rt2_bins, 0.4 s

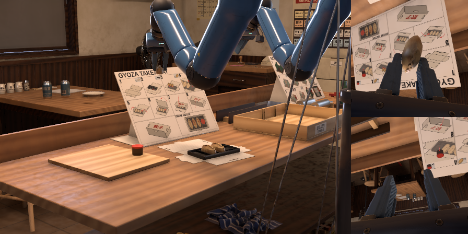R 656 -365 1135, 64 0 -77, 0 100 0, 44. L 651 29 1096, 41 -28 -87, 57 82 0, 26. Base. Camera -661 1135 1241, 73 -66 -19, -67 -74 -1

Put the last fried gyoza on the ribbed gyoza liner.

0 128 128 128 128 128 128 136 128 128 128 128 128 128 189 131 123 132
